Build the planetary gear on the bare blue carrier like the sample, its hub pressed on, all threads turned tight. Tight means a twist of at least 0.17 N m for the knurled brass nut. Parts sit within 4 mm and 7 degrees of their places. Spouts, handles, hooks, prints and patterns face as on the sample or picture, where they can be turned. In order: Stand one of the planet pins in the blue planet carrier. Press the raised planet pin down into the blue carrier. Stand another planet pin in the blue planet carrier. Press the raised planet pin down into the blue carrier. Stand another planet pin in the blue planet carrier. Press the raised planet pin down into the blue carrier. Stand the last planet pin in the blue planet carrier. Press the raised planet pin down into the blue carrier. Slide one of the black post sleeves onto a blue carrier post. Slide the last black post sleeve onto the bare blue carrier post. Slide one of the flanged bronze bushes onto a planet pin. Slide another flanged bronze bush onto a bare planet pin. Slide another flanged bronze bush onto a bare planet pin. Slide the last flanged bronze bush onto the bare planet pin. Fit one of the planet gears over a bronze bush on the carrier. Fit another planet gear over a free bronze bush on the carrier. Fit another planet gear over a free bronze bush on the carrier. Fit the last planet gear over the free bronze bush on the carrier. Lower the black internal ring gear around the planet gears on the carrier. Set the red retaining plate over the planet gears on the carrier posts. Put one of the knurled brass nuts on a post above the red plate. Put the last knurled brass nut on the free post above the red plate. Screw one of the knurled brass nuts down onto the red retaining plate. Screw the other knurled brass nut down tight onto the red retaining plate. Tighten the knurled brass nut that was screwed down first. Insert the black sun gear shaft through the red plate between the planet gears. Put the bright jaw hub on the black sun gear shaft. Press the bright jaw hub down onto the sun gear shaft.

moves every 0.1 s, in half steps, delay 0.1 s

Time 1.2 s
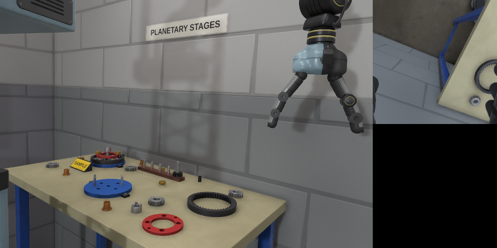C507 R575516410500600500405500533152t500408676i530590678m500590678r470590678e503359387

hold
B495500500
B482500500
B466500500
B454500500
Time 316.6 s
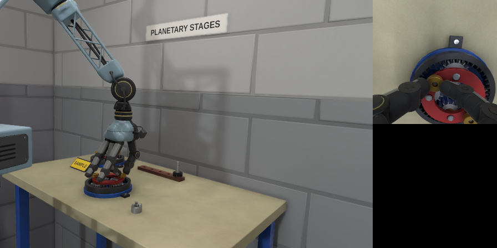C507 R448572484500600501437501423012t500482675i530610669m500517676r470611668e374416461

hold
hold
R499504499t500501500i500504497m500498500r500503498
R499502499499498501500t500501500i500501500m500499500r500501500
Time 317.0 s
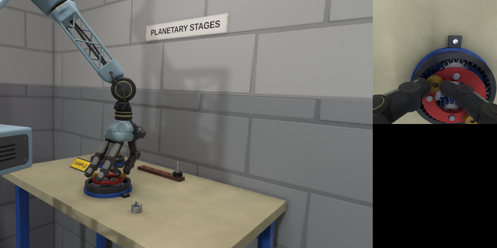C507 R448572484500600501437501423012t500482675i530610669m500517676r470611668e374416461

R499502499499486501500t500499500m500501500
R499504499500470500500
R499504499500442500500t500499500i500499501m500502500
R501502499500416500500t500498500i500497502m500502500
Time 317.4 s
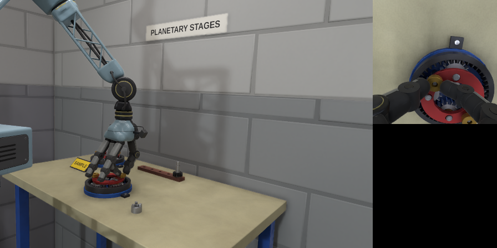C507 R448572484500600501449501414014t500481675i530610668m500518676r470612668e377414460

R501502499500402500500t500495500i500498502m500505500
R501502499500400500500t500491500i500508494m500508501r500506496
R500500500500400500500t500491500i500510492r500509493
R500500500500398500500i500506495m500503501r500510492
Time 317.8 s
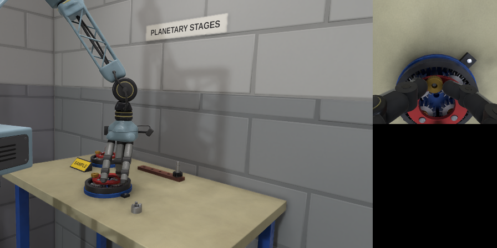C507 R448572484500600500516500401026t500474675i530612668m500524677r470615665e387409455

R500500500500396500500t500498501i500505496r500507494
R500500500500398500500t500501501i500506496r500505496
R501498501500396500500i500513489
R500498500500394500500t500501500i500510492
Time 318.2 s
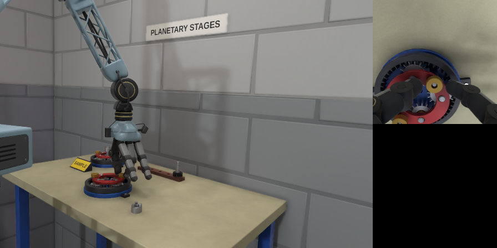C507 R448572484500600500580500440032t500471676i530616664m500526678r470624658e397404450

R500500500501394501500
R500500500499392501500i500502498
R501500499499392501500i500501499r500502498e542492481
R500498500500392500500
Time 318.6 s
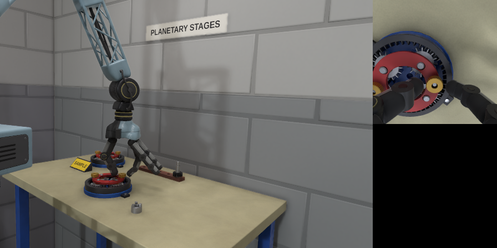C507 R448572484500600499599500515031t500472676i530622659m500526678r470623658e407402445

R500500500501394501500i500503497
R500500500500394500500
R500500500500392500500
R499500501500392500500
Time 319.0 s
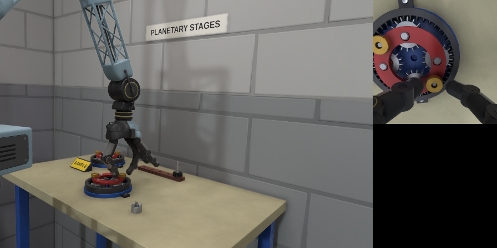C507 R448572484500600500567500575031t500472676i530622659m500526678r470623659e414400441

R500500500500394500500
R500500500500394500500
R499498499500392500500i500504496
R500498497500392500500
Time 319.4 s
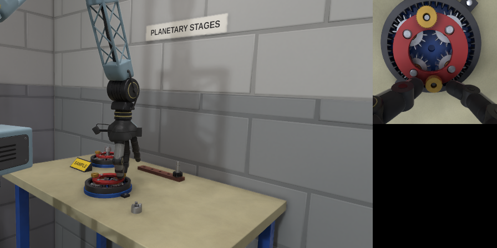C507 R448572484501600500483500599031t500472676i530622659m500526678r470623659e425400435

R500500500499392501500
R500502500499394501500
R500500500500394500500
R500500497500394500500
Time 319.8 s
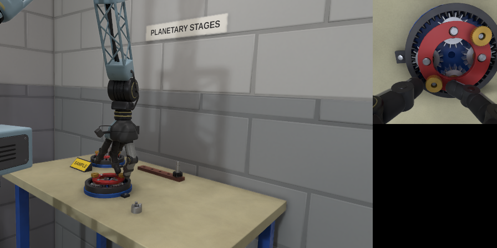C507 R448572484500600500424501565031t500472676i530622659m500526678r470623659e433400431

R499500499500392500500
R500502500500392500500
R500500500501396501500
R500500497500402500500e543512476
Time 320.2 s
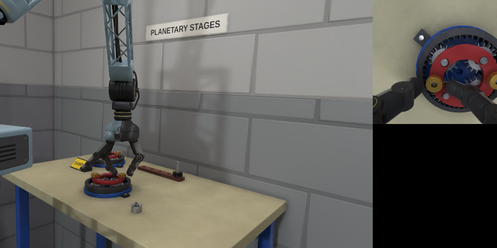C507 R448573483500600500402500481031t500472676i530622659m500526678r470623659e446403424

R501500499500420500500
R500500500500446500500
R503502500497470506500
R503506500491484511500
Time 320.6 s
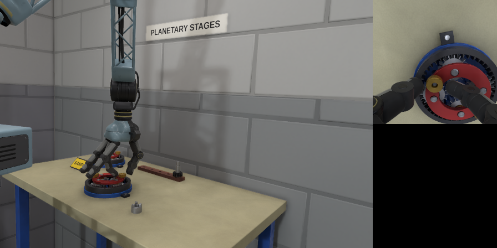C507 R448572483500600500424500435031t500472676i530622659m500526678r470623659e453405421

R503510503487490515500
R503508506485490516500
R501506504487492512500
R501504501491496508500
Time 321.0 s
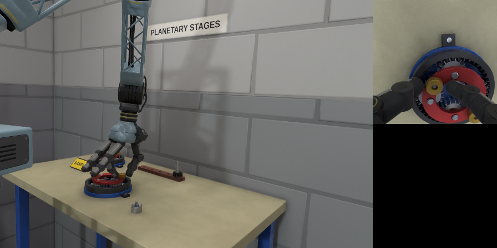C507 R448574484490599490431486429031t500472676i530622659m500526678r470623659e464414421

hold
hold
R501500499500500500500i500503498m500501500r500502498
Rt500504500m500497500
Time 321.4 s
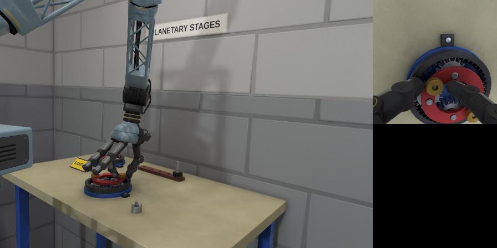C507 R448574483487598487432482429031t500472676i530622659m500526678r470623659e465415421

R500500500497500500500t500505500m500496500
R499500499t500505500
Rt500505500m500496500
Rt500501500m500496500
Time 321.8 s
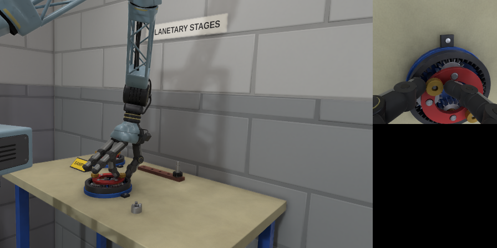C507 R448574483487598486432481429024t500476676i530624657m500523678r470622660e465415421

Rm500496501
Rt500507498i500499501m500492498r500502498
Rt500518493i500494505m500477489r500499501
R500500500500502500500t500528487i500493506m500463479r500495504
R500500500500508500500t500529486i500492506m500460477r500492506
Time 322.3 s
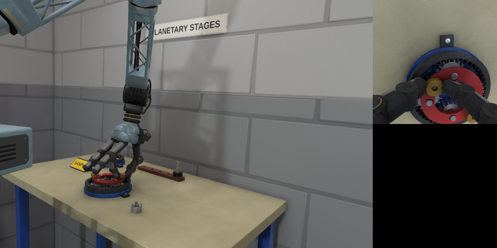C507 R448575483487598486432481429018t500478675i530620661m500519677r470620661e465415421

R500500500500514500500t500529486i500492506m500460477r500492506
R500498500500522500500i500492506r500492506
R499498499500528500500t500528487i500492505r500492505
R499498499501530501500i500492505r500493505
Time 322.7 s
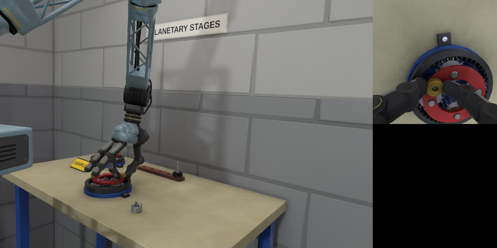C507 R448575483486598488422482440017t500479675i530611668m500519677r470610669e464414421

R500498500500530503500i500492505r500495503
R500498500499532501500i500492505r500496502
R499500499500532500500i500492505r500499500
R499498499500530500500i500493504m500459477r500498501
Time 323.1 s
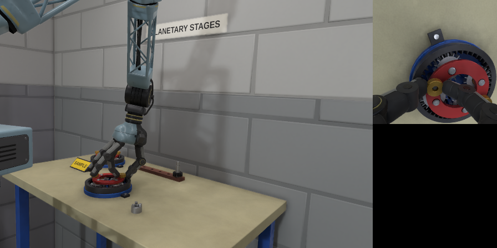C507 R448575483483598492411482459017t500479675i530601674m500519677r470604672e463413420

R500498500500530500500r500496502
R500500500499532501500
R500498500501532501500
R500498500501530501500r500497501
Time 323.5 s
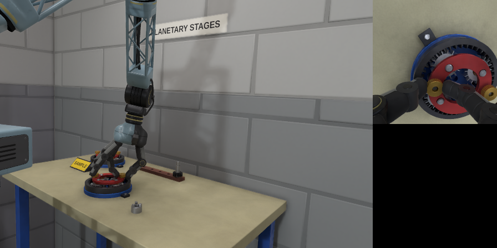C507 R448575483482598496404481479017t500479675i530597676m500519677r470600674e462411419

R498498504500528500500
R498500504500522500500r500497501
R498500504501516501500r500496501
R498498504501512501500
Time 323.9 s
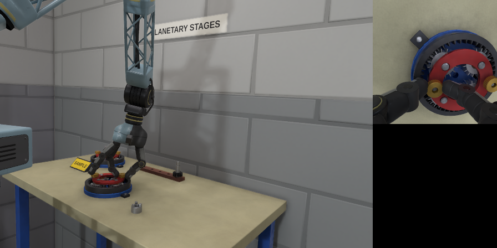C507 R448575483482598499402482495017t500479675i530597676m500519677r470596676e460410419

R498500504500512500500
R500500503500510500500
R499500501500512500500
R499500501500518503500
